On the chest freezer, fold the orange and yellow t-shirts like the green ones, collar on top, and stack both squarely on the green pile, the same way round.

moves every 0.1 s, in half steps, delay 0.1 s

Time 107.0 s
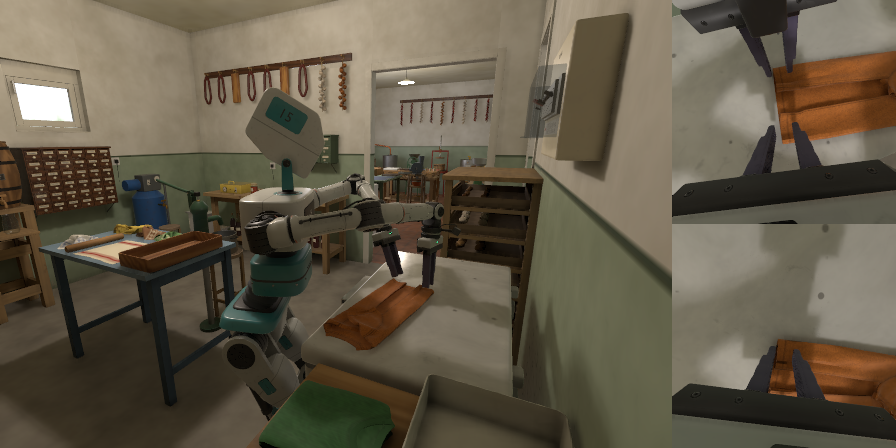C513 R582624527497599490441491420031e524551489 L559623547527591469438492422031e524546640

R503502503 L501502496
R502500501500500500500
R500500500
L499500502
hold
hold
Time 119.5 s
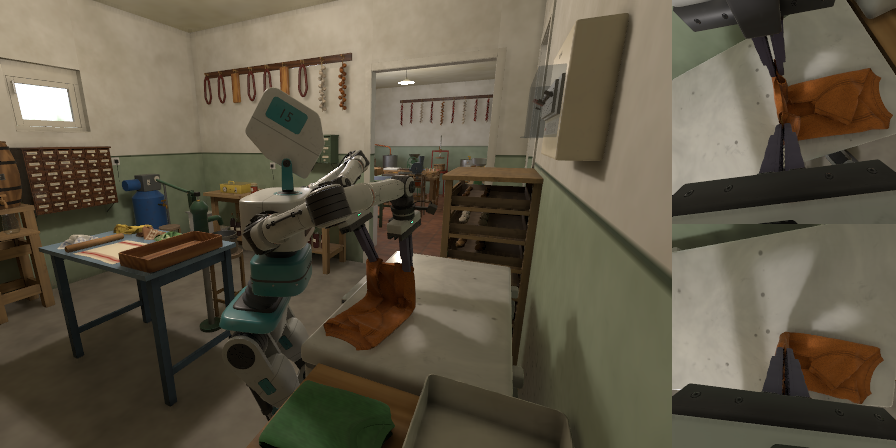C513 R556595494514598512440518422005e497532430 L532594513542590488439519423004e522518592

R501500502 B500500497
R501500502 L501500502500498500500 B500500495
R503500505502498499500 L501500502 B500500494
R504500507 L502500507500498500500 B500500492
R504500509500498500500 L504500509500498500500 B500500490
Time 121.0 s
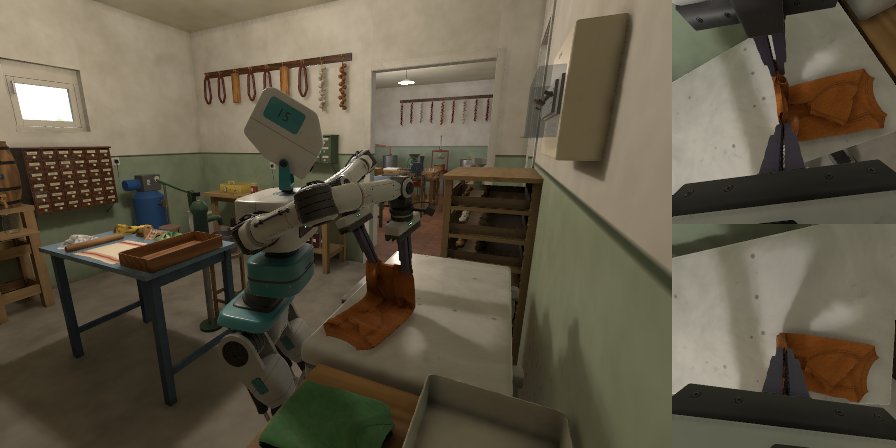C513 R554595490515598512437519425005e489531431 L531594510542590487437518425004e530518587

R515500535500492500500 L509500527500492500500 B500500478
R517500536500490500500 L511500528500492500500 B500500477
R515500535500490500500e521494529 L509500527500490500500 B500500476
R515500535500492500500 L509500529501490498500 B500500476
R517500536501492498500 L510500530501490498500 B500500477
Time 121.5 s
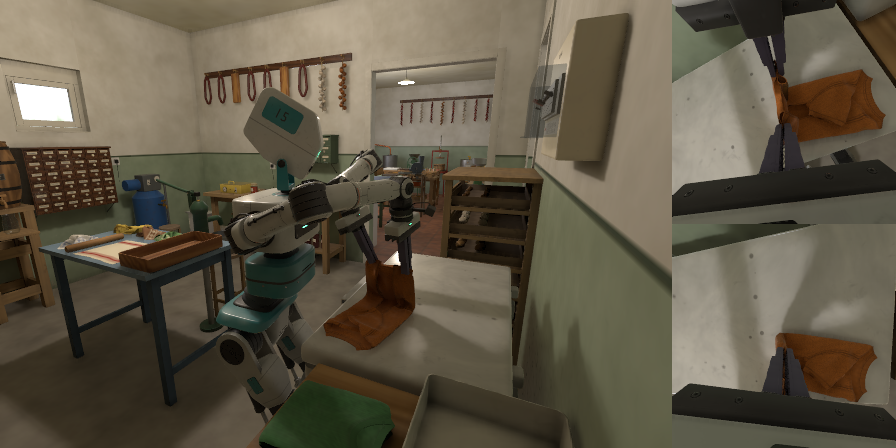C513 R554595489514598511437518425005e486531434 L531594509542590486436518425004e533517585

R517500538501490498500 L510500530502492501500 B500500477
R517500538500490500500 L510500530502492501500 B500500477
R517500536500492500500 L510500530500490500500 B500500477
R515500535500492500500 L510500530500490500500e498494522 B500500478
R515500535501490498500 L509500527500490500500e500494523 B500500478
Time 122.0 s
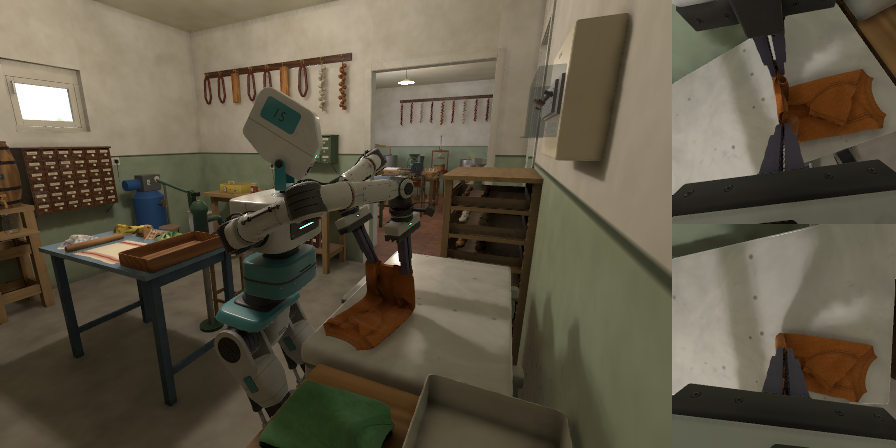C513 R554595489514598511436518425005e483531438 L531594509542590486437518425004e538517583

R515500535502492499500 L509500527500492500500e500496521 B500500479
R516500533502492501500 L509500527502492501500 B500500480
R516500533500492500500 L510500525502492501500 B500500482
R514500533500492500500 L508500525500492500500 B500500483
R512500530500492500500 L508500525500492500500 B500500484
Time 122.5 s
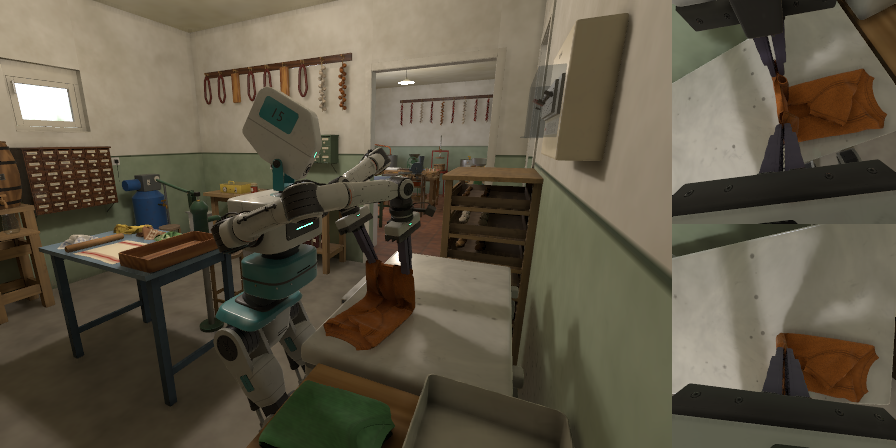C513 R555595490514598512437518425005e481532442 L531594510542590487437519425004e541516581

R511500528500494500500 L508500523500492500500 B500500485
R512500524501494498500 L507500519500494500500 B500500487
R511500522501494498500 L505500518500494500500 B500500488
R509500521500494500500 L506500516500494500500 B500500490
R507500519 L505500514 B500500492
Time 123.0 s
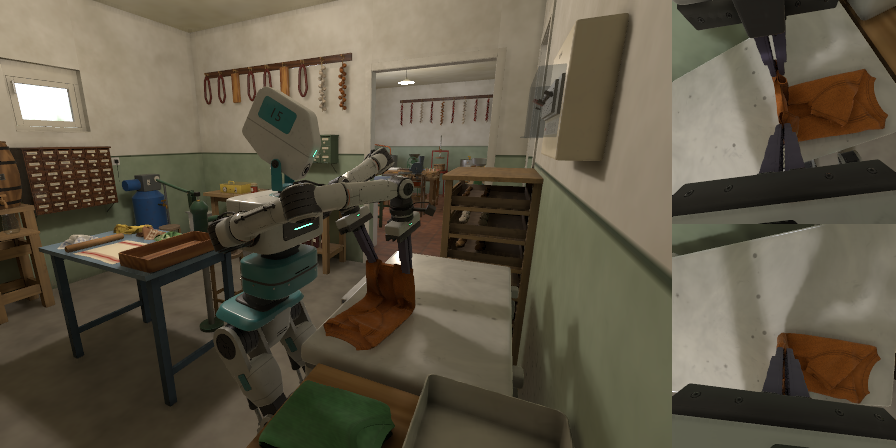C513 R555595491515598512438519424005e480533445 L532594511542590487438518424004e544516580

R508500517500496500500 L505500514500496500500 B500500494
R506500514500496500500 L503500511 B500500495
R506500510 L502500509502498501500
R504500507500498500500 L502500507502498501500
R502500507 L503500505500498500500
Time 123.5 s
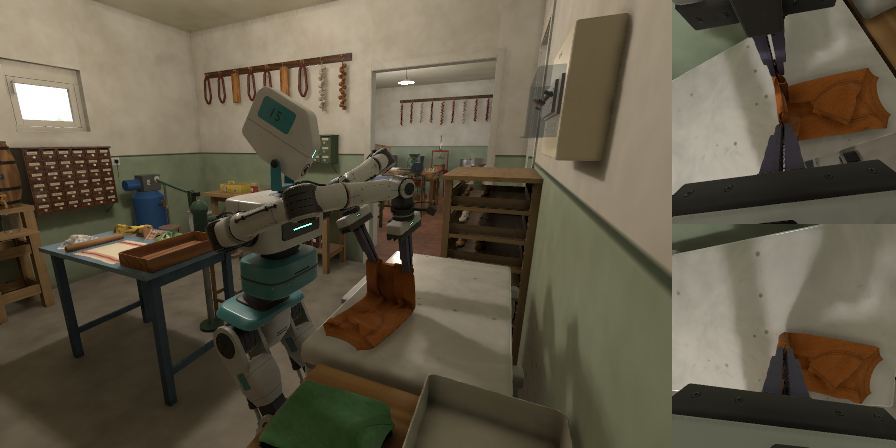C513 R556595493514598512439518423005e481533448 L532594512542590488438518423004e545516580

hold
R501498502
hold
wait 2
R499500498 L499500498
R486498482503500497500 L488498484503500497500
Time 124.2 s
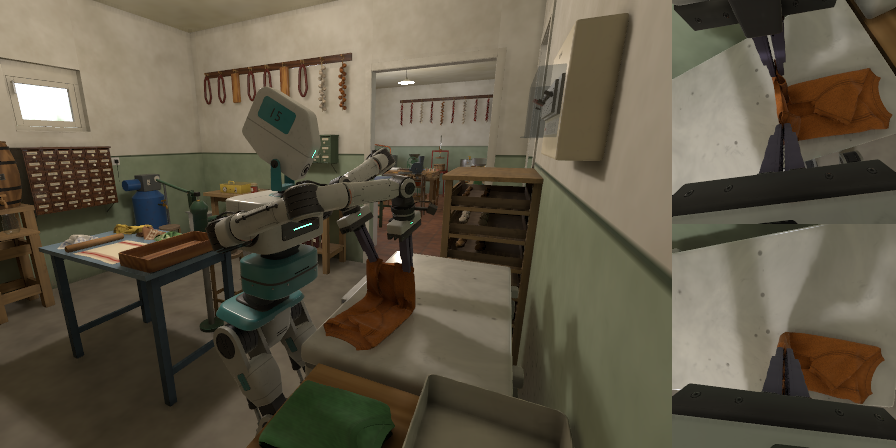C513 R556595494514598512439518423005e481533449 L532594513542590488439518423004e545516581

R474496468505500495500 L474496468505498495500
R468496458508500494500 L468496458508498494500
R469500460508500494500 L469500460508500494500
R469504462507500496500 L471504463508502494500
R469506462507500496500 L471506463508500494500
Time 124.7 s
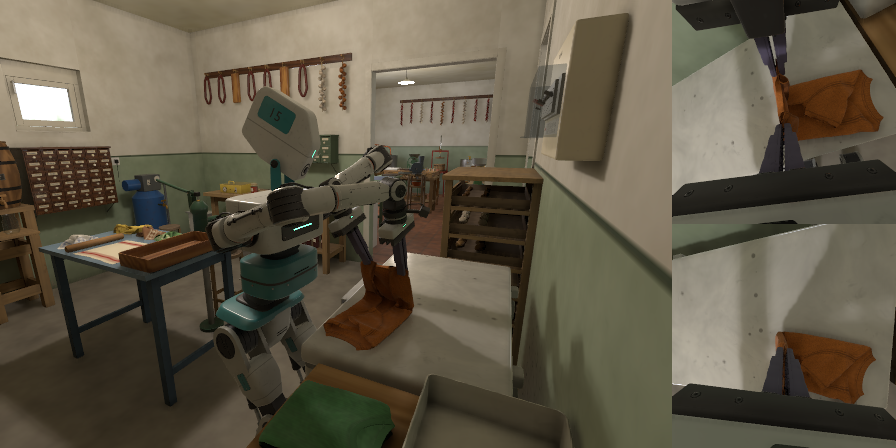C513 R549595485519597518440526424005e470534434 L525594503547588494441526424004e538513562

R469508460508500494500 L469508460506500493500
R471512461508500494500 L471512461505500495500
R471516463507500496500 L473514463507500496500
R472518465507500496500 L472516465508502494500
R472518465507500496500 L472520465506502493500
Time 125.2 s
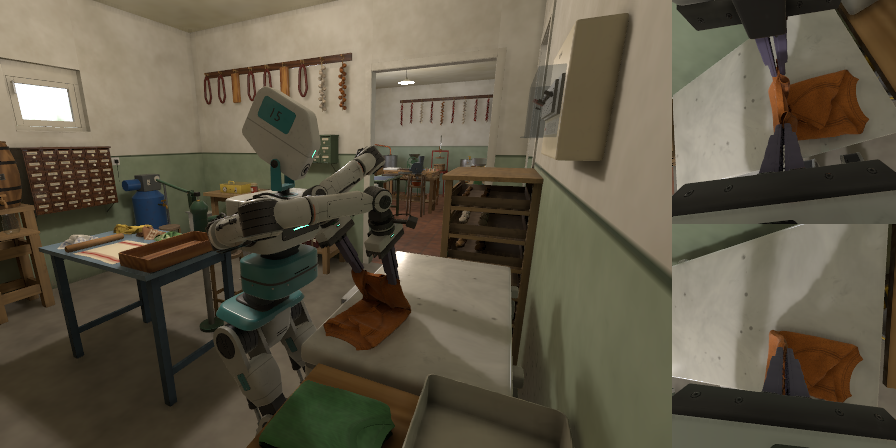C513 R541597475524594524442534426005e459538423 L518596494551586500442534426004e530514548

R476520468507498496500 L476520468505500495500
R486514482 L484512481
R495504495 L495504495
hold
hold
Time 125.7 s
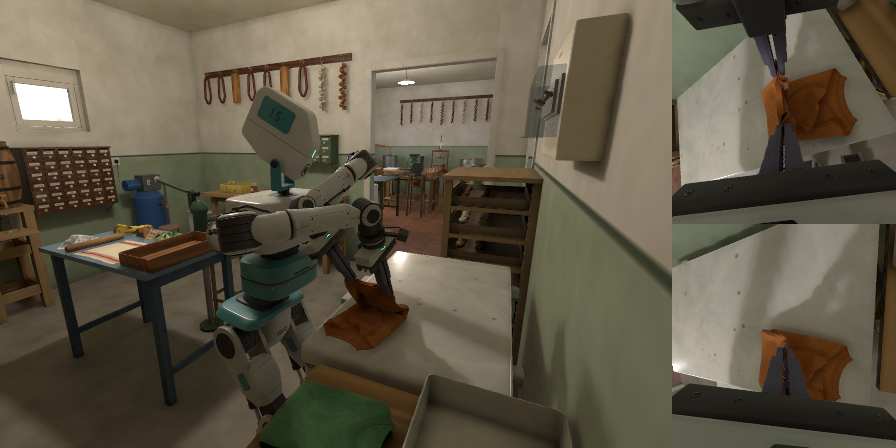C513 R536601469527592529443539427005e451543417 L513600488554584503443539427004e523517539

hold
hold
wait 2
R502500501 L502500501 B500500499
R503500503 B500500497
L501500502501498498500 B500500495
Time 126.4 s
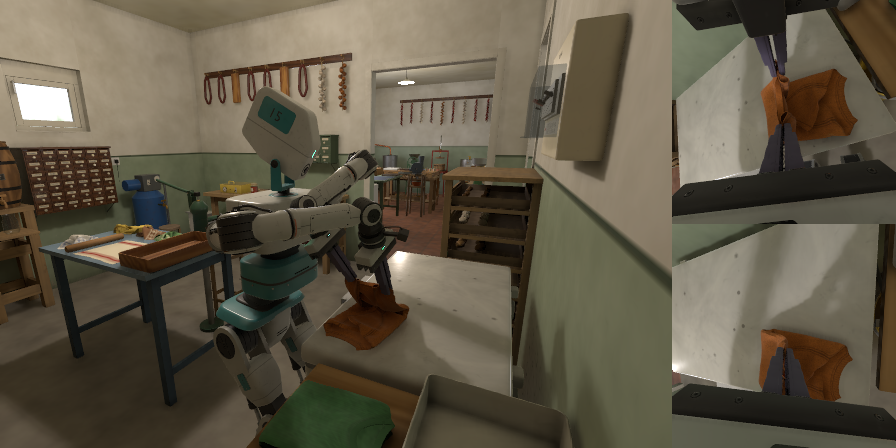C513 R537601469526592529443539427005e451543417 L513600488554584503443539428004e523517539

R503500503 L503500505 B500500494
R505500505501498498500 L503500505502498501500 B500500492
R508500510 L505500505 B500500490
R508500510500496500500 L506500508500496500500 B500500488
R509500513500496500500 L508500510 B500500487
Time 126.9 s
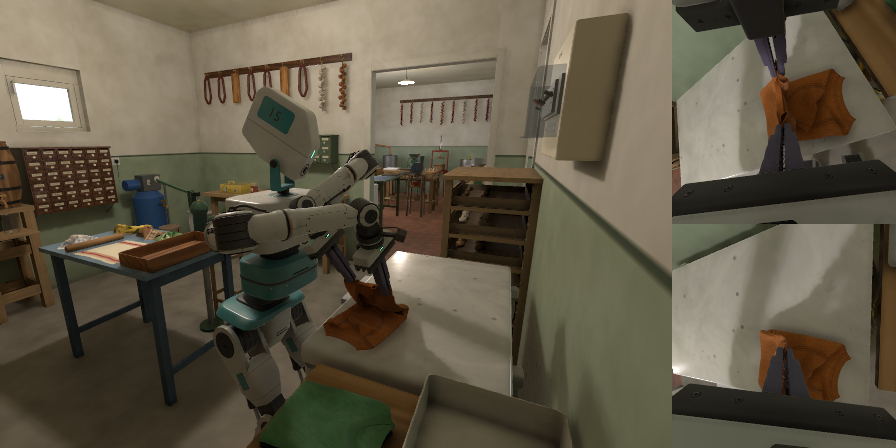C513 R536601468528592528442539429005e449543418 L512600487554584503442539429004e524517537

R512500516500496500500 L509500511500496500500 B500500485
R514498518500494500500 L511500513500494500500 B500500484
R516498519500494500500 L510500515500494500500 B500500483
R517500521500494500500 L512500516500494500500 B500500481
R516500523500494500500 L514500516500492500500 B500500480
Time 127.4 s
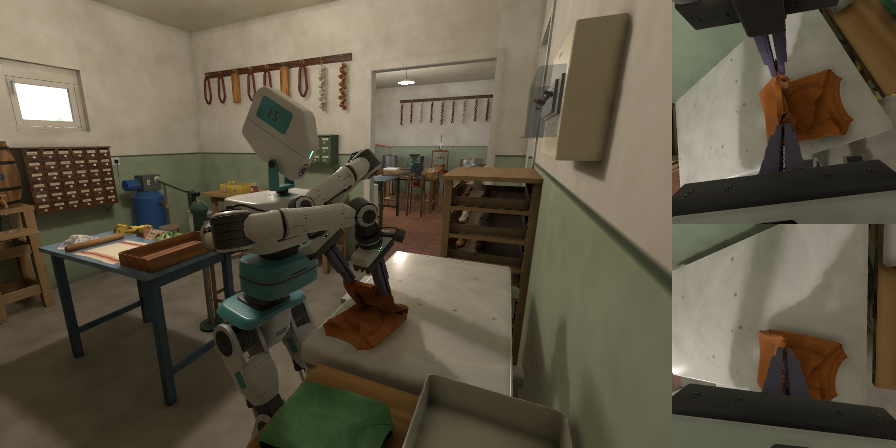C513 R535601466527592528441539429005e446543420 L511600486554584501441539429004e526516533

R518500524501492498500 L514500518500492500500 B500500479
R520500524501492498500 L514500518501492498500 B500500479
R522500527500492500500 L515500521501492498500 B500500478
R523500529500492500500 L517500521502492501500 B500500477
R523500529500492500500 L519498522502492501500 B500500477
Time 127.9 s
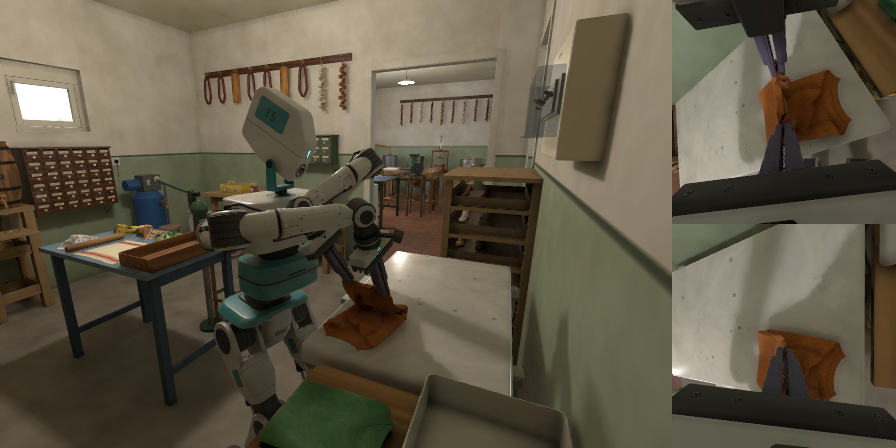C513 R534601465528592528441539430005e444543423 L511600485554584501441539430004e527515530

R523500529500492500500 L518500524500490500500 B500500477
R525500530500490500500e532496519 L518500524500490500500e510490517 B500500476
R525500530501490498500 L517500521500490500500 B500500476
R524498532501492498500 L516500523500490500500 B500500477
R524500532500492500500 L518500524500490500500 B500500477
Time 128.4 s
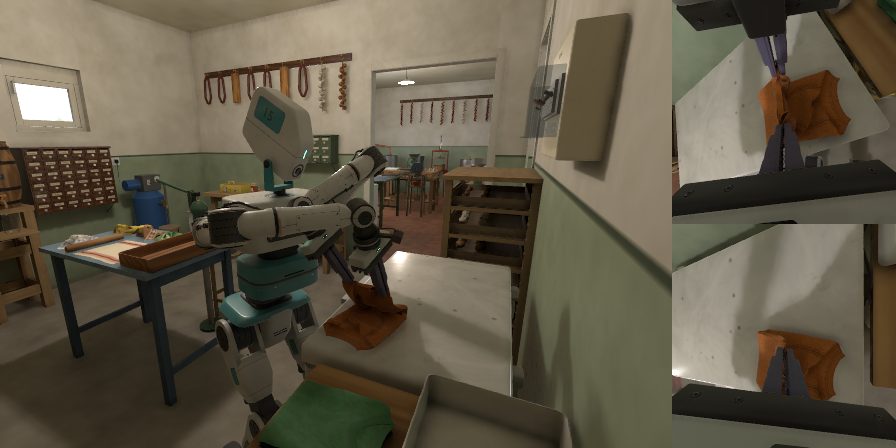C513 R534601465528592528441539430005e442543427 L511600485554584501441539429004e529514526

R524500532500490500500 L520500524500492500500 B500500477
R523500529500490500500 L518500524500492500500 B500500478
R524500527500492500500 L517500521501490498500 B500500479
R523500529500492500500 L517500521502490499500 B500500480
R523500529501492498500 L517498521502492501500 B500500481
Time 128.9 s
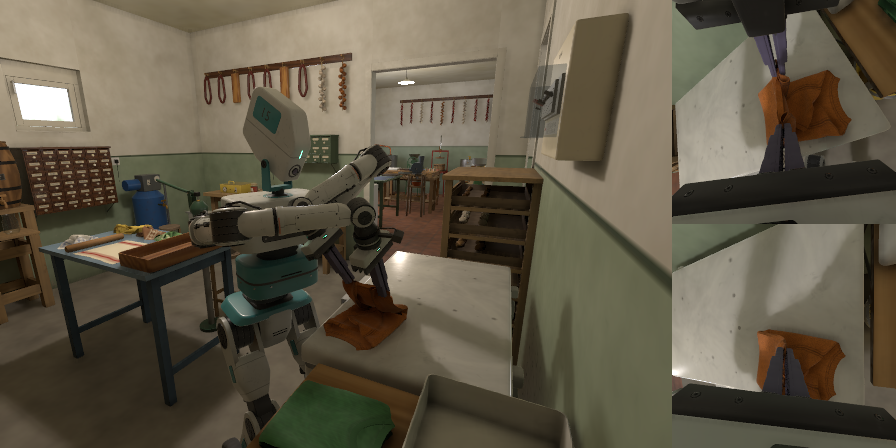C513 R534601465528592527441539430005e441543433 L511600485554584501441539429004e532513522

R522500527501492498500 L515498521500492500500 B500500481
R520500524500492500500 L514500518500492500500 B500500482
R518500524500492500500 L514500516500492500500 B500500484
R518500524500494500500 L514500518500494500500 B500500486
R517500521500494500500 L514500518500494500500 B500500488
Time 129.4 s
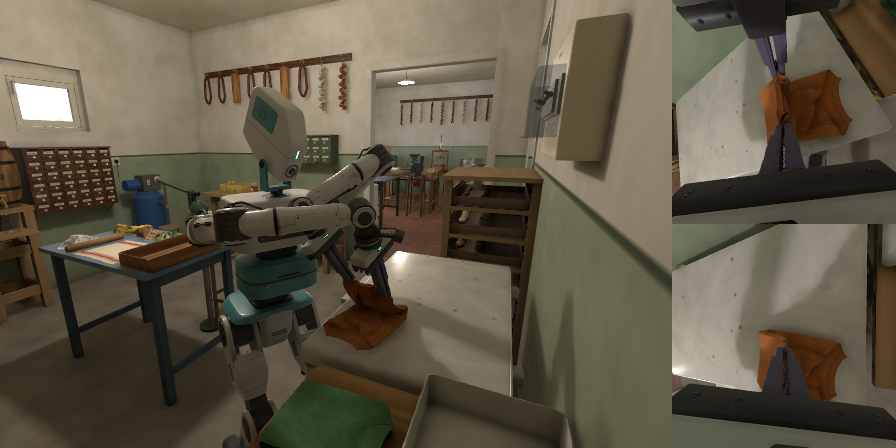C513 R534601466528592528441539429005e441544437 L511600486554584502441539429004e534513519

R515500521500494500500 L510500515500494500500 B500500489
R514500516500494500500 L509500513500494500500 B500500490
R511500513 L509500511 B500500492
R509500513500496500500 L508500508502496499500 B500500494
R509500511 L506500508 B500500496
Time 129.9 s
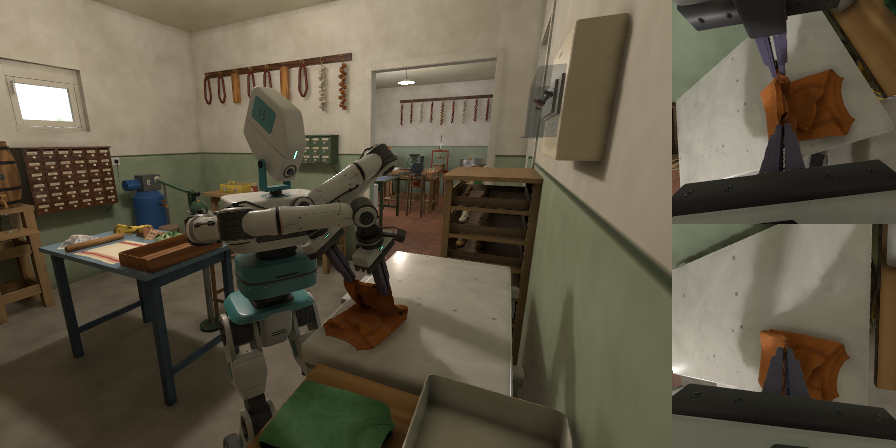C513 R536601468527592528442539428005e443545442 L512600487554584503443539428004e536512517

R506500508500498500500 L505502505500498500500
R504500507 L505500505
R505500505501498498500 L503500505500498500500
hold
R500500500500500500500
